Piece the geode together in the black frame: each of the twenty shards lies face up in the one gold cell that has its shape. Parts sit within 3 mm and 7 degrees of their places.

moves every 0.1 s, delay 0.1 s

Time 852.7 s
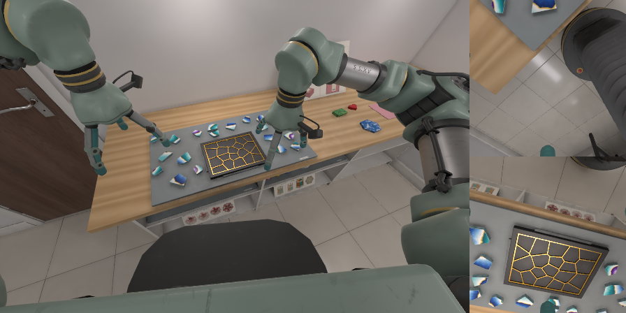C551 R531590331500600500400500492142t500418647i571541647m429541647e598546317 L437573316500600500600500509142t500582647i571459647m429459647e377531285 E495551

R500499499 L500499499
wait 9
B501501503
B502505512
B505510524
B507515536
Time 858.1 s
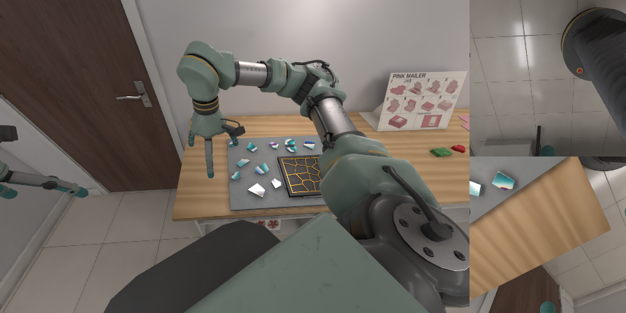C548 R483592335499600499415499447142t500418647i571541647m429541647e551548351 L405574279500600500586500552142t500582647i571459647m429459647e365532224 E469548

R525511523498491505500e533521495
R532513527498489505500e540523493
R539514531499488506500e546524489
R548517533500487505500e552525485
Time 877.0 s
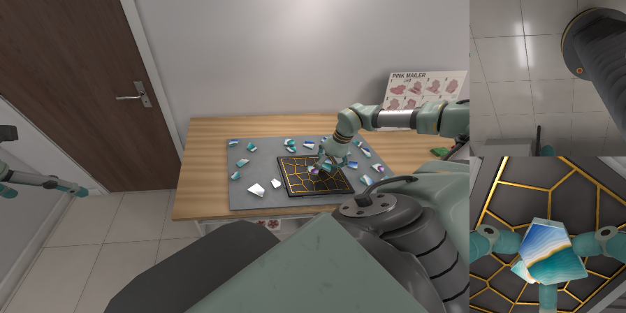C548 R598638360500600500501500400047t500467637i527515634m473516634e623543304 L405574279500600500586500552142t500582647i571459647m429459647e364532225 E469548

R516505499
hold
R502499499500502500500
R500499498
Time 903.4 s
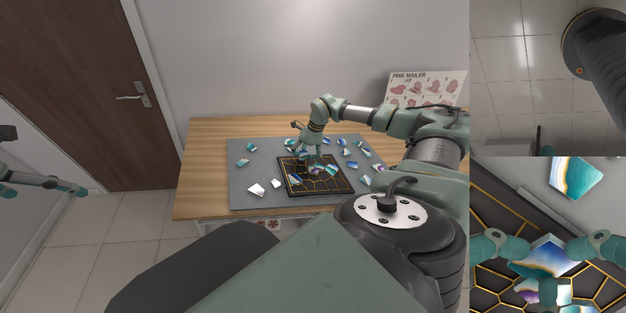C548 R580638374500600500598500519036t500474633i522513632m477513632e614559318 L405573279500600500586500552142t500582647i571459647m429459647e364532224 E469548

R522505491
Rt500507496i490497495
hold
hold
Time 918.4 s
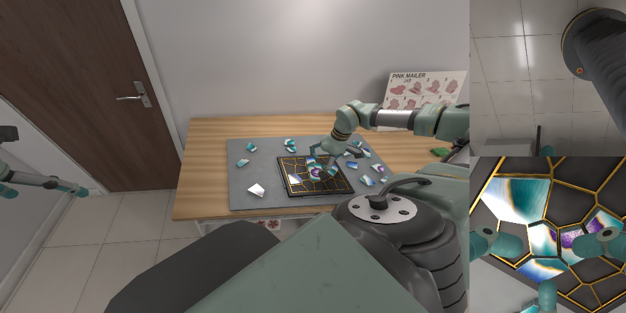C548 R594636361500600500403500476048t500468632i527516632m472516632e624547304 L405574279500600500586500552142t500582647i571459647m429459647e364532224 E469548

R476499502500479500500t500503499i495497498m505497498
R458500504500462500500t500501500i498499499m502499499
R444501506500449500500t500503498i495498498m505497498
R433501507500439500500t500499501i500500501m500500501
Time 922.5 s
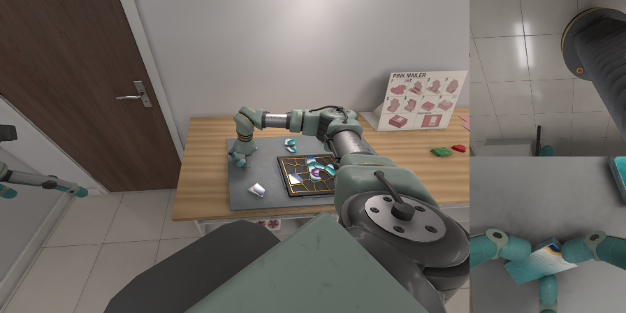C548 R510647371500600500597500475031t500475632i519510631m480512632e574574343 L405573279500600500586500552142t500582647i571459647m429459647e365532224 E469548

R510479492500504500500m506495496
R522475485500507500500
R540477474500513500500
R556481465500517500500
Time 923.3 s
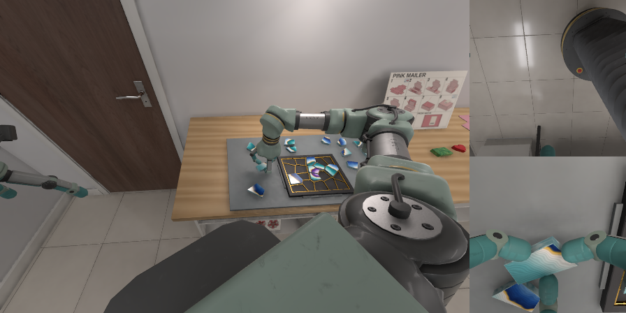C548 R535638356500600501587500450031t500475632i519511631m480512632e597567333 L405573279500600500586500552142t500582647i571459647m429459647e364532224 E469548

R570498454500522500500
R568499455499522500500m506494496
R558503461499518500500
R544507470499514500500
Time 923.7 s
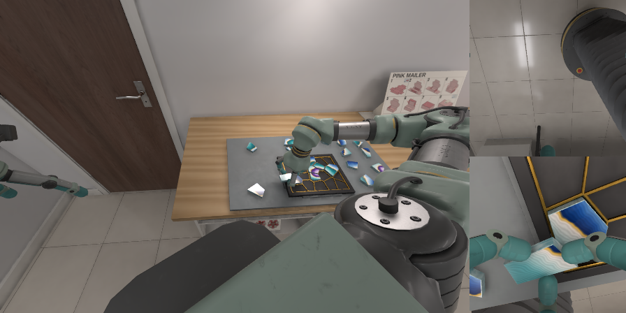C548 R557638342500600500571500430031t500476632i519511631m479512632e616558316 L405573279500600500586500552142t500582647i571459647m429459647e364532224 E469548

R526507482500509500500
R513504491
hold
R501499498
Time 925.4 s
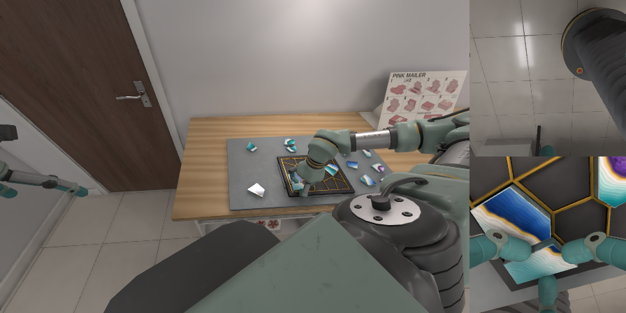C548 R567644337500600500568500427031t500475632i519511631m479512632e622552307 L405573279500600500586500552142t500582647i571459647m429459647e364532225 E469548

Rt500507496i497498499
Rm508491494
Rt500503498i499499499m504495497
Rt500499500i500500499m501500500
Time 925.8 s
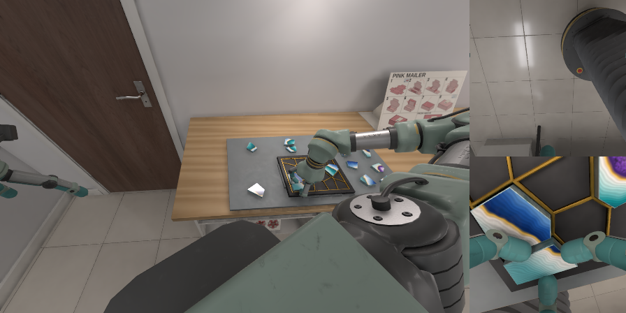C548 R567645337500600500568500427031t500476632i519510631m479512632e622552307 L405573279500600500586500552142t500582647i571459647m429459647e364532225 E469548

R500498499t500498500i502501500m499501500
R500497499t500497500i503502500m497502500
R500493499t500496500i504503500m496502500
R500488498t500493502i508505503m493504502
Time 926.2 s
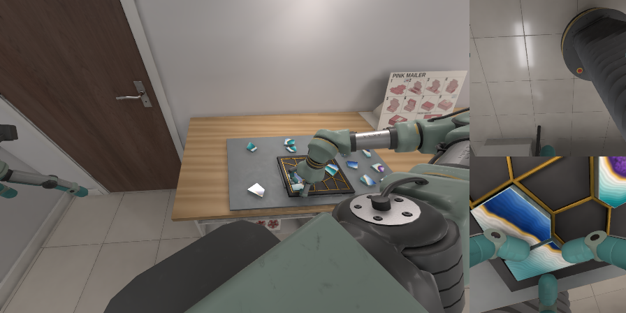C548 R567644337500600500568500427034t500474632i520511631m478513632e622552307 L405573279500600500586500552142t500582647i571459647m429459647e364532225 E469548

R494484498i508505503
R485484497t500496502i506504503
R470487497m498501501
R453490497
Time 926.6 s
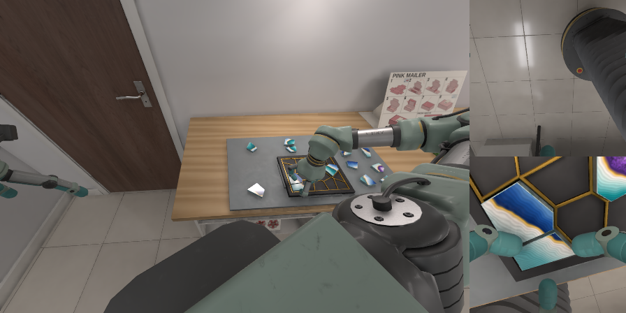C548 R566641336500600500568500427049t500467634i528516634m472516634e622551307 L405573279500600500586500552142t500582647i571459647m429459647e364532225 E469548

R440494496
R432496496
R430497495e452537548
R430498495e445532548
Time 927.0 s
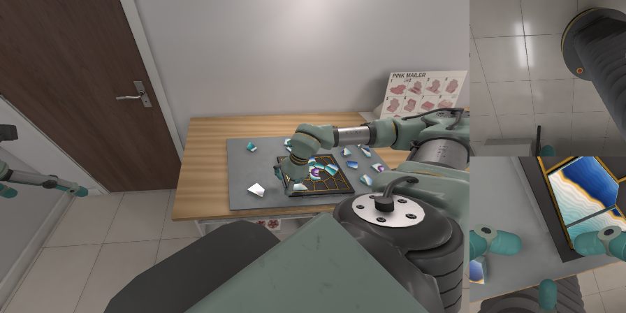C548 R549638336500600500568500427051t500466634i529517634m471517635e614560318 L405573279500600500586500552142t500582647i571459647m429459647e364532225 E469548

R437500495e445527542
R449503496e452524532
R465504497
R481503498
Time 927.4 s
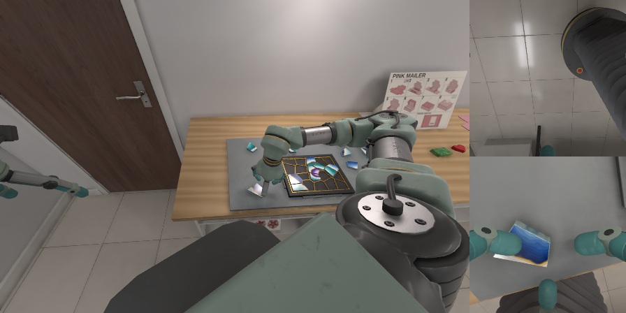C548 R528639334500600500568500427051t500466634i529517634m471517635e598570331 L405574279500600500586500552142t500582647i571459647m429459647e364532224 E469548

hold
hold
hold
hold
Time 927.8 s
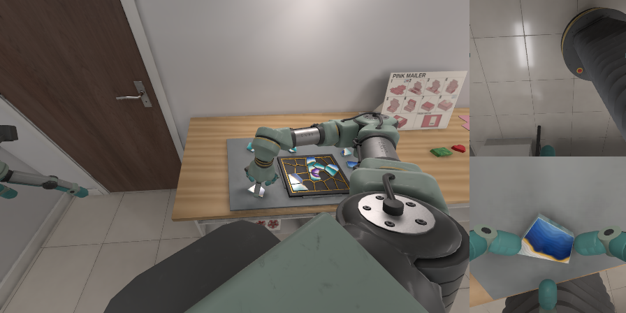C548 R523640334500600500568500427051t500466634i529517634m471517635e593573334 L405573279500600500586500552142t500582647i571459647m429459647e364532224 E469548

R500510499
R500520499500499500500
R500523498
R500518499
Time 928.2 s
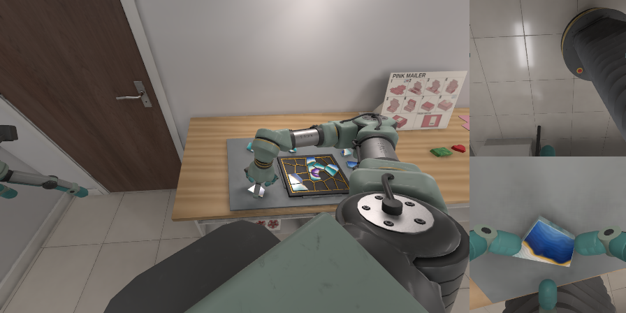C548 R523643334500600500568500427051t500466634i529517634m471517635e593574334 L405573279500600500586500552142t500582647i571459647m429459647e364532224 E469548

hold
R500504499
hold
hold
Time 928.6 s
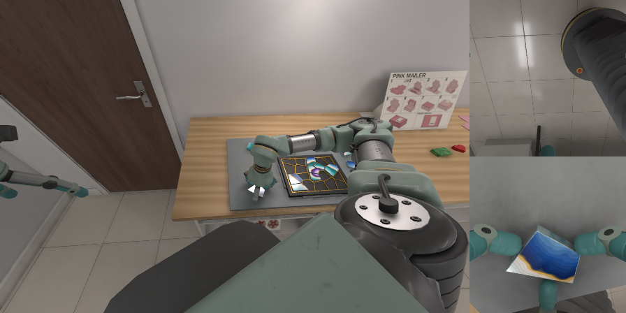C548 R523647334500600500569500427051t500466634i529517634m471517635e592576333 L405573279500600500586500552142t500582647i571459647m429459647e364532224 E469548

hold
Rt500505499i497498498m503498498
Rt500506499i496497498m504498498
Rm504498498
Rt500501499i496498499m503498499
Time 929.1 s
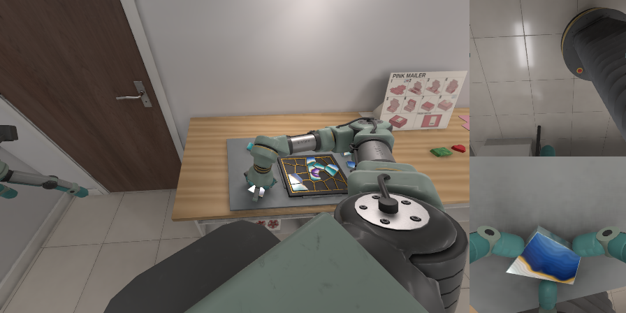C548 R523648334500600500569500427045t500470633i527516633m473516633e592576333 L405573279500600500586500552142t500582647i571459647m429459647e364532224 E469548

Rt500498500i497499498m503498498
Rt500502499i493496496m507495496
Rt500505498i490495495m511494494
Rm510495495
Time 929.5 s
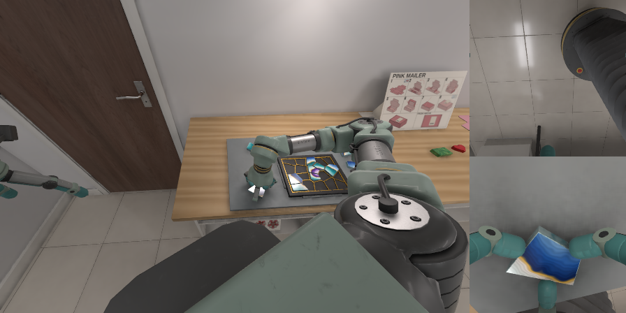C548 R523648334500600500569500427042t500470633i525514632m474514632e592576333 L405573279500600500586500552142t500582647i571459647m429459647e364532224 E469548

R500497499
R500493499m510496496
R502486500500501500500i491496496
R509480505500506500500t500504499
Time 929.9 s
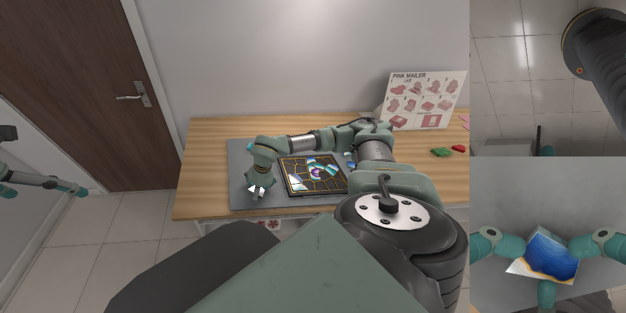C548 R523647334500600500569500427042t500471633i525513632m475513632e592576333 L405573279500600500586500552142t500582647i571459647m429459647e364532224 E469548

R519475512500514500500m509496496
R535477522500525500500i491497496
R548482530500534500500
R557489536500540500500
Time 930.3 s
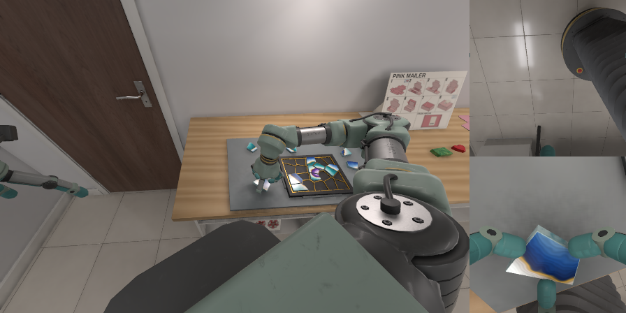C548 R530640339500600500555500416042t500471633i525513632m475513632e598571331 L405574279500600500586500552142t500582647i571459647m429459647e365532224 E469548

R561494539500543500500t500503498m508497496
R561496540500544500500
R560498539501543500500i492498496
R551503533501536500500
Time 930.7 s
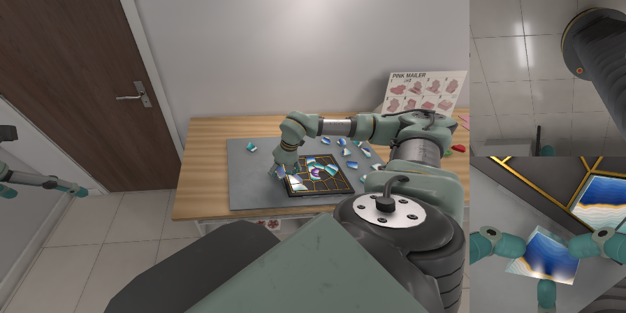C548 R549638352500600499510499401042t500471633i525513632m475513632e609564322 L405573279500600500586500552142t500582647i571459647m429459647e364532224 E469548

R539507525501528500500i491497496m509497496
R523507514500517500500
R511503507
R504500501
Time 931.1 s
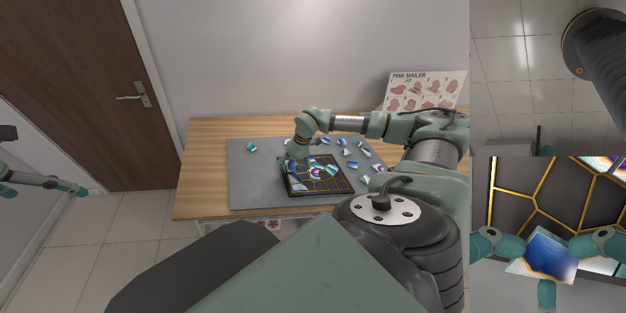C548 R561641360499600500480500402042t500471633i525513632m475514632e614560318 L405573279500600500586500552142t500582647i571459647m429459647e364532224 E469548

R501498499501500499500
hold
Ri491498496
hold
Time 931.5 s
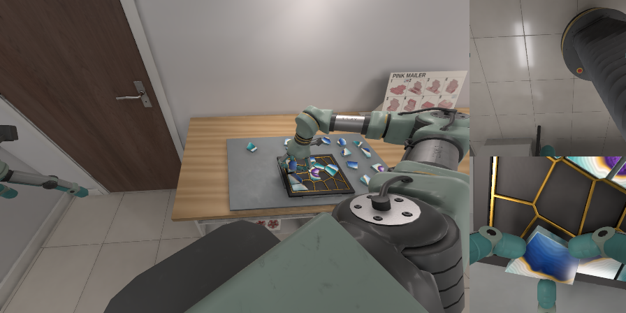C548 R562641360500600500479500402042t500471633i525513632m475514632e614560318 L405573279500600500586500552142t500582647i571459647m429459647e364532224 E469548

R499502499
R499508499500499500500
R499513499
R500513499
R500509499
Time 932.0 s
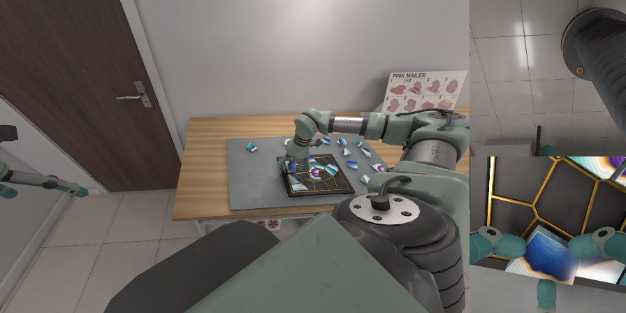C548 R562643360500600500480500402042t500471633i525513632m475514632e614561318 L405573279500600500586500552142t500582647i571459647m429459647e364532225 E469548

hold
hold
hold
R500499499500499500500i493498497m507498497
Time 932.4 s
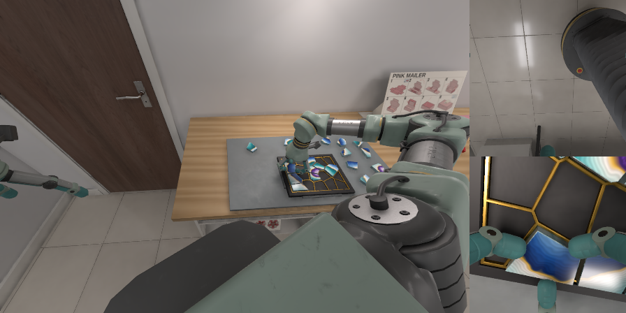C548 R562645361500600500480500402042t500471632i525513632m475514632e613562318 L405573279500600500586500552142t500582647i571459647m429459647e364532225 E469548

R500498499t500501500i497499499m503499499
Rt500499500i501500500m499500500
R500496499t500497500i502501500m498501500
R500491499t500496501i503502501m497502501
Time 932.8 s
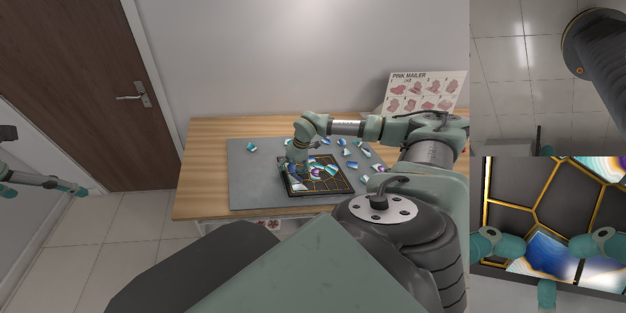C548 R562645361500600500481500402042t500470632i526513632m474514632e613562318 L405573279500600500586500552142t500582647i571459647m429459647e364532225 E469548

R498485500500501500500t500496503i504502503m496502503
R490482506500505500500t500497502i503502503m497502503
R480482514500510500500t500499501i502502502
R464486527500518500500
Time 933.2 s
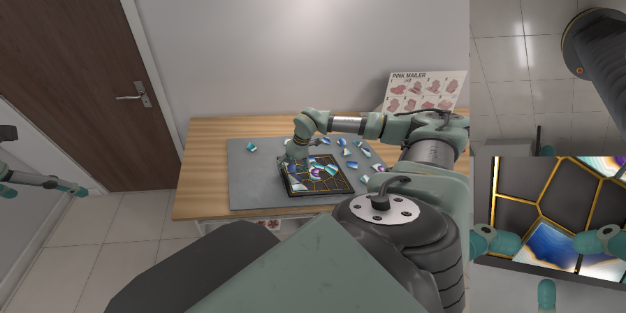C548 R560641362500600500478500402051t500466635i529516635m470516635e613561319 L405573279500600500586500552142t500582647i571459647m429459647e364532225 E469548

R450489538500524500500i500501500m500501500e456522538
R440493546500529500500t500500501
R436495549500531500500
R435497549501532500500
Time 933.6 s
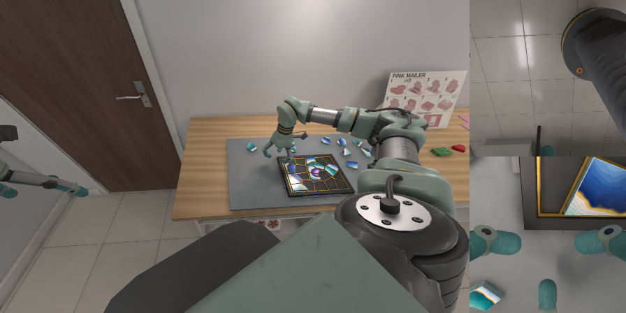C548 R545639374500600500453500412052t500466635i530517635m470517636e602567328 L405573279500600500586500552142t500582647i571459647m429459647e364532225 E469548

R436497547501531500500
R446500539501527500500
R458503529501520500500
R475504517501512500500
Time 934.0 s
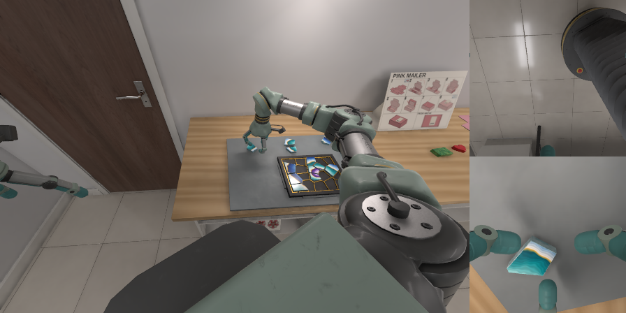C548 R526639389500600500427499432052t500466636i530517635m470517635e580573340 L405573279500600500586500552142t500582647i571459647m429459647e365532224 E469548

R488502507501506500500
hold
hold
R501499499500500500500
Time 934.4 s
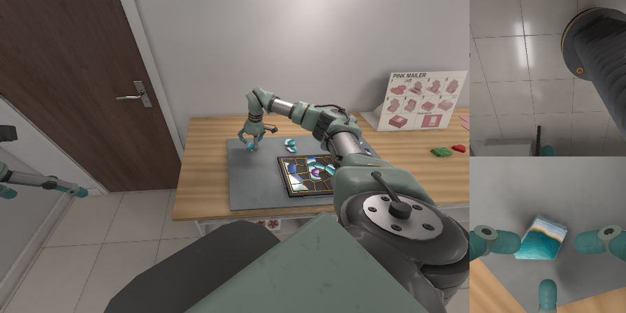C548 R521640392500600500421500438052t500466636i530517635m470517635e572575343 L405573279500600500586500552142t500582647i571459647m429459647e365532224 E469548

hold
hold
hold
R500510499
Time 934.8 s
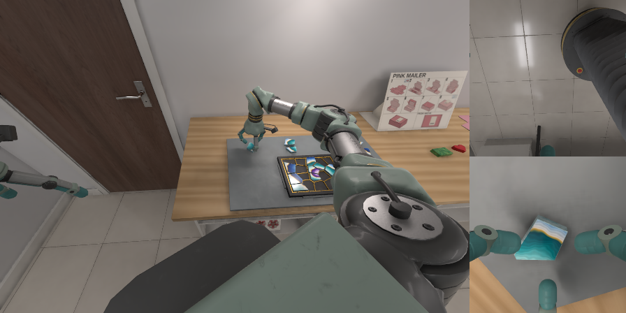C548 R521640392500600500421500438052t500466636i530517635m470517635e572575343 L405573279500600500586500552142t500582647i571459647m429459647e365532224 E469548

R500520498
R500523498
R500517498
R499509499
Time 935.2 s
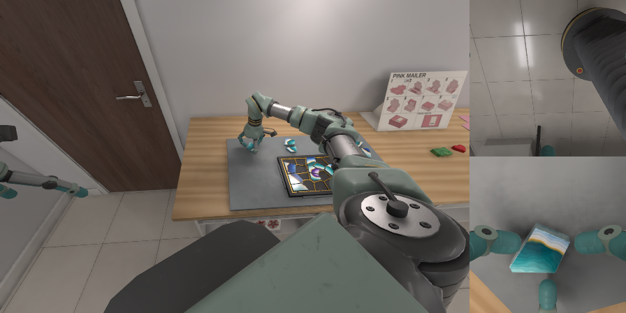C548 R521646392500600500421500438052t500466636i530517635m470517635e571578343 L405573279500600500586500552142t500582647i571459647m429459647e364532224 E469548

hold
hold
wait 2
Rt500505497i496498497m504498497
hold
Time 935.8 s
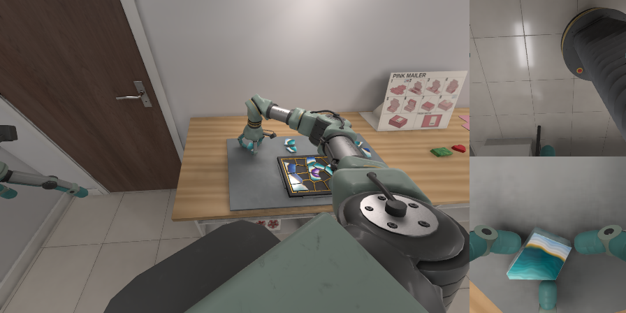C548 R521648392500600500421500438052t500466636i530517635m470517635e571579342 L405573279500600500586500552142t500582647i571459647m429459647e365532224 E469548

Ri496498498m504498498
Ri496498499m503498499
Rt500498502i497498499m503498499
Rt500501500i494496497m507496497
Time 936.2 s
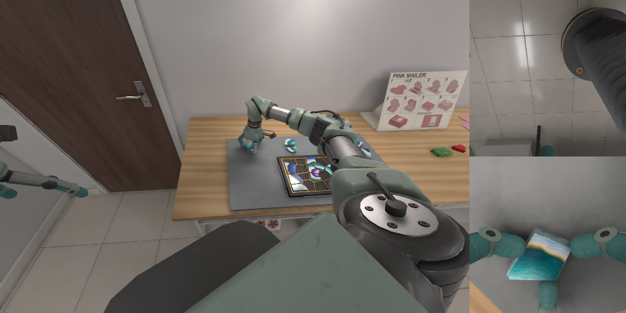C548 R521648392500600500421500438044t500470633i526515633m474515633e571579342 L405573279500600500586500552142t500582647i571459647m429459647e365532224 E469548

Rt500506498i490494494m510494494
Ri492495496m508496496
R501496499t500505498i495497497m504498498
R501490499i494497497m505497498
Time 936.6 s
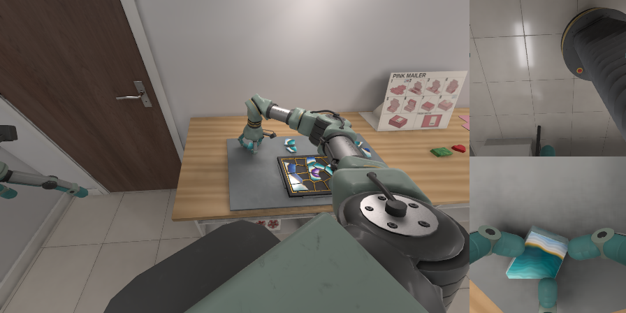C548 R521647392500600500421500438041t500470634i524514632m477514631e571579343 L405573279500600500586500552142t500582647i571459647m429459647e365532224 E469548

R506483495500501500500t500505498i493496497
R515477488500503500500t500506498i493495496m506495497
R530476478500507500500t500506497i492495496m507495496
R546478468500511500500t500507497
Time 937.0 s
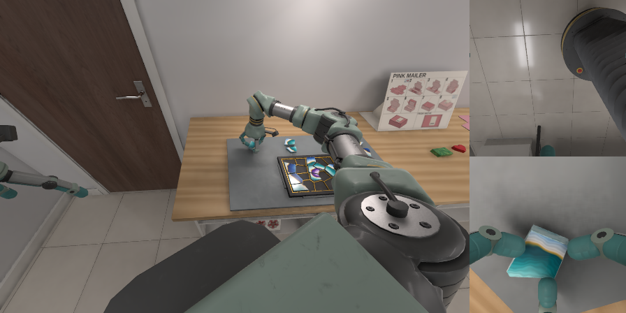C548 R524643391500600500420500440040t500470634i524513632m477513632e574577342 L405573279500600500586500552142t500582647i571459647m429459647e365532224 E469548

R558485459500514500500
R566491454500516500500
R569496451500517500500i493495496
R571497450499518500500
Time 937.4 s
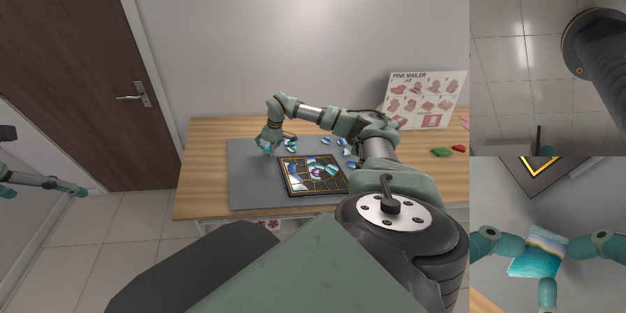C548 R542638378500600501412500453040t500470634i524513632m477513632e593573334 L405573279500600500586500552142t500582647i571459647m429459647e364532224 E469548

R571498450499518500500
R570497450499518500500m506495497
R570498450500517500500
R570497449500517500500
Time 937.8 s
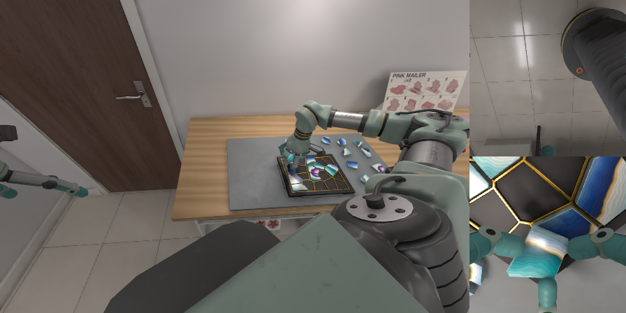C548 R565638363500600500404500471040t500470634i524513632m477513632e613562318 L405573279500600500586500552142t500582647i571459647m429459647e364532224 E469548

R569498450500517500500
R567497452499517500500
R560500457500516500500i494495497m505495497e514457463
R549505465500513500500t500507496e510472471
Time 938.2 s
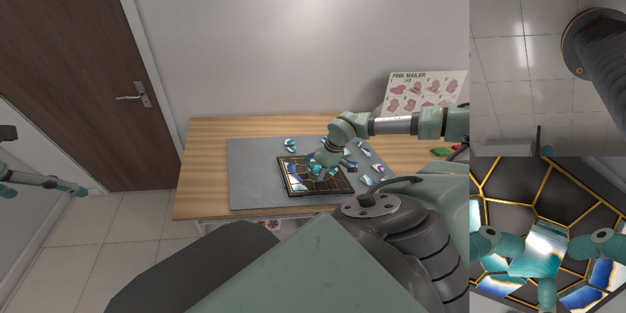C548 R587638347500600500400500490040t500470634i524513632m476513632e624542303 L405573279500600500586500552142t500582647i571459647m429459647e364532225 E469548

R534507475500509500500
R519506485m505494497
R508502493
hold
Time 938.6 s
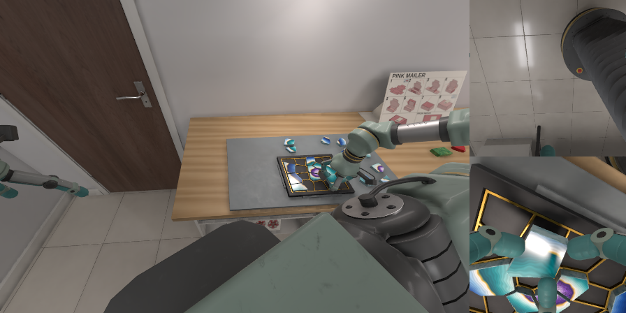C548 R598641340500600500400500500040t500470634i524513632m476513632e626535295 L405573279500600500586500552142t500582647i571459647m429459647e364532225 E469548

hold
hold
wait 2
R499501499501503500500
R497504499502505499500i495494497m505496498
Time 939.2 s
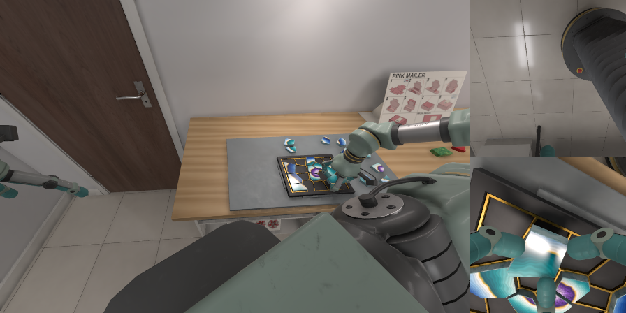C548 R598641339500600500400500500040t500470634i524513632m476512632e626534295 L405574279500600500586500552142t500582647i571459647m429459647e364532225 E469548

R497507499
R498509499
R500509499501501500500
R500507499
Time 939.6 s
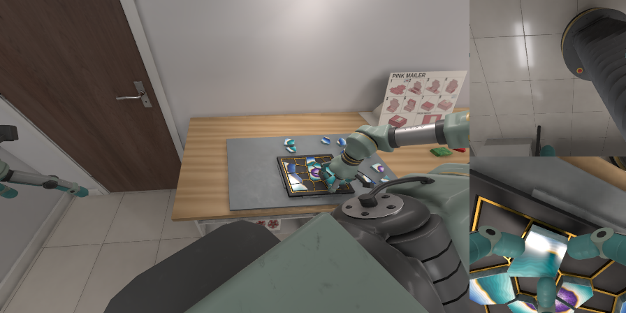C548 R598644340501600502400501505040t500470634i524513632m476512632e626536296 L405574279500600500586500552142t500582647i571459647m429459647e364532225 E469548

hold
hold
hold
Rt500505497i496496498m503497498
Rt500502499i499499499m501499499
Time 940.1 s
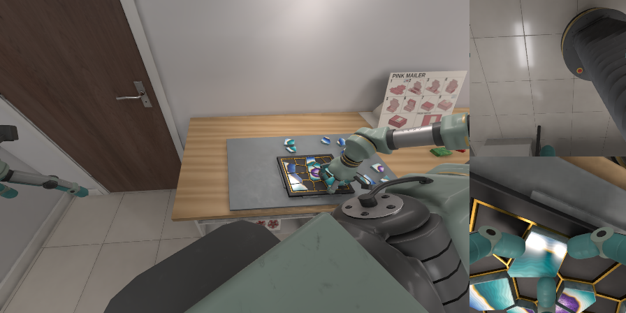C548 R598645340501600502400501505040t500470633i525513632m476512632e626537297 L405574279500600500586500552142t500582647i571459647m429459647e364532225 E469548

R500498499t500499500i501500500m499500500
R500497499t500498500i502501500m498501500
R500491499t500496500i503502500m497502500
R499486500t500496502i504503502m496503502
R493483510m497503502
R486483523t500500501i502502502
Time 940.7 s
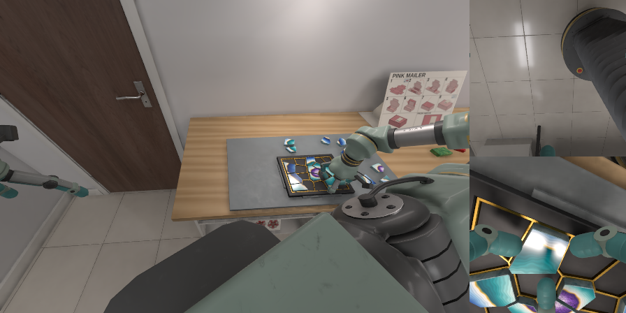C548 R598643340501600502400501505047t500467633i527514633m473514633e626536296 L405574279500600500586500552142t500582647i571459647m429459647e364532225 E469548

R476487544500499500500
R467490562
R461494573499499500500
R458496578
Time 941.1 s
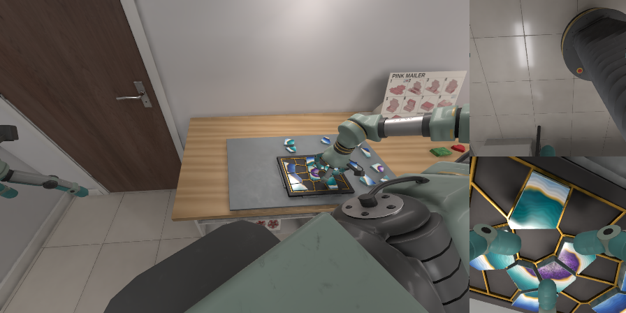C548 R592639352501600502400501504050t500466634i529516634m472516634e624541302 L405573280500600500586500552142t500582647i571459647m429459647e364532225 E469548

R458498578499500501500
R458498575
R464500563e450545548
R472502548500499500500
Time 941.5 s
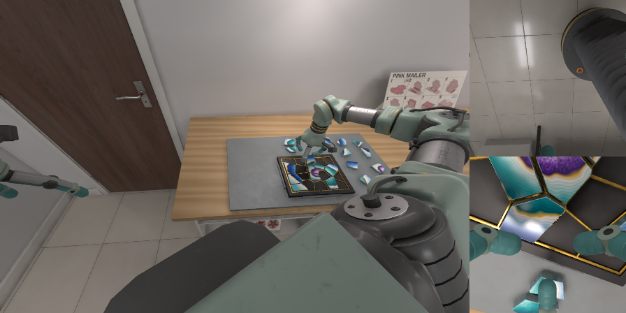C548 R578639377500600500400500504050t500466634i529516634m472516634e613562318 L405574279500600500586500552142t500582647i571459647m429459647e364532224 E469548

R483502529
hold
hold
hold
